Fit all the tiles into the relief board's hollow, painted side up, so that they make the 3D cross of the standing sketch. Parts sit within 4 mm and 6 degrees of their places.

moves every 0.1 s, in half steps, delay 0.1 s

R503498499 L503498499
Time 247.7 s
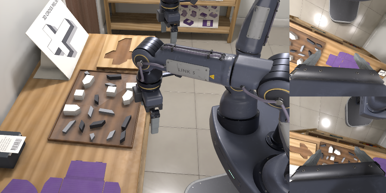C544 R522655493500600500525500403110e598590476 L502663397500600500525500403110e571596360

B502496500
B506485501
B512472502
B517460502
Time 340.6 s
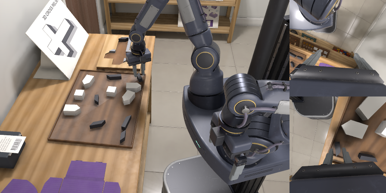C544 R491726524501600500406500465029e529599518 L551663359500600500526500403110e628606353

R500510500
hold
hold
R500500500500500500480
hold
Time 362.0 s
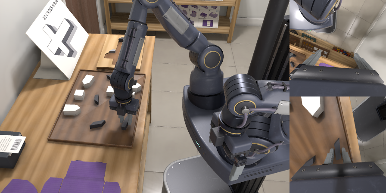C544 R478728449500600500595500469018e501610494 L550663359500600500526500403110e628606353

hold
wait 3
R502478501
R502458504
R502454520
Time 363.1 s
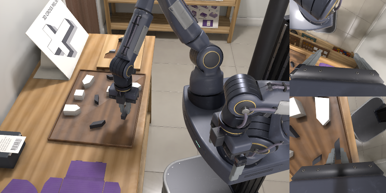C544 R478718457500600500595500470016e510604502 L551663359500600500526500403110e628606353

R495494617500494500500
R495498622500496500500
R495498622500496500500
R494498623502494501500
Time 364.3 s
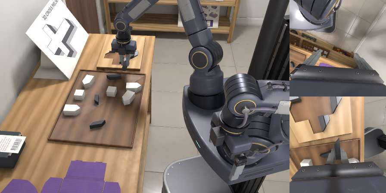C544 R474716536500600500598500482016e529604528 L551663359500600500526500403110e628606353

R494500623502494501500e499534544
R493500621502494501500
R495498622
R495500622502496501500
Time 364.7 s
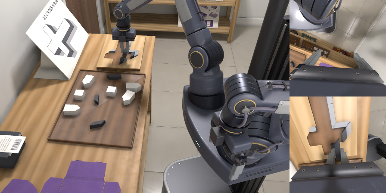C544 R472716563500600499599500486016e529611537 L551663359500600500526500403110e628606353

R495500622502494501500
R496500608
R496502589500496500500
R497506562
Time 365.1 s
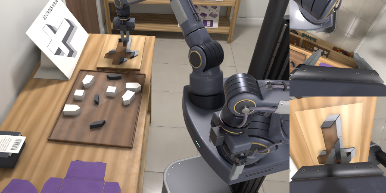C544 R471717589500600499599500489016e526622547 L551663359500600500526500403110e628606353

R498510541502498501500
R500510519
R501508506
R501504498
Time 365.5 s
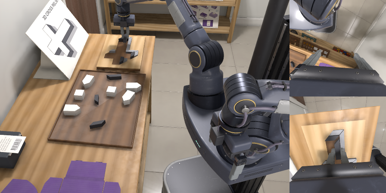C544 R470719599500600499600500491016e524630551 L551663359500600500526500403110e628606353

R501502498
hold
hold
hold
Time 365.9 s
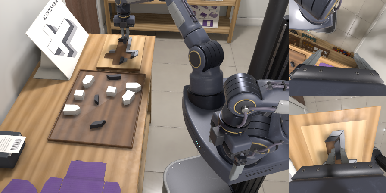C544 R470720599500600500600500491016e524630551 L551663359500600500526500403110e628606353

hold
hold
hold
R502496497
hold
R501498498
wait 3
R502502501
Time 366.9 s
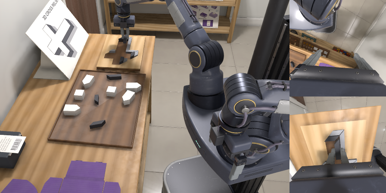C544 R470720599500600500600500491016e524630551 L551663359500600500526500403110e628606353

R502506501
R503512499
R501516498
R501518498
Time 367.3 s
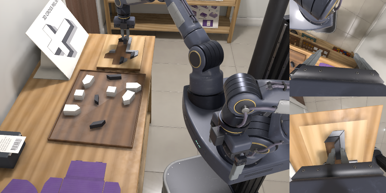C544 R470722599500600500600500491016e524631551 L551663359500600500526500403110e628606353

R501518498
R503518499
R504512500
R506504501
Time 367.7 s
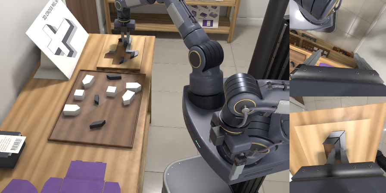C544 R470726599500600500600500491016e523633552 L551663359500600500526500403110e628606353

R504500500
R502502501
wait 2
R501502498500500500510
hold
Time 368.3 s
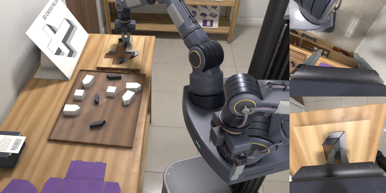C544 R471727599500600500600500491016e523633553 L551663359500600500526500403110e628606353

hold
hold
hold
hold
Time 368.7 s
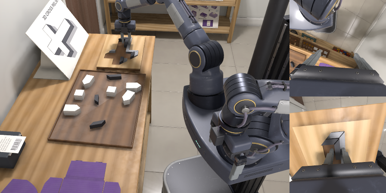C544 R471727599500600500600500491026e523634552 L551663359500600500526500403110e628606353

R501480498
R500462496500500500503
R497460482500498500500
R492470460
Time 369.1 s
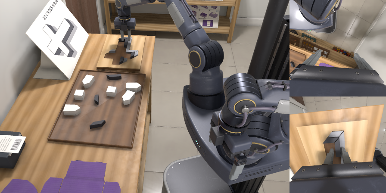C544 R471723599500600500600500491026e524632552 L551663359500600500526500403110e628606353

R485478434500498500500
R477484408500496500500
R474490387500494500500
R472494379500494500500
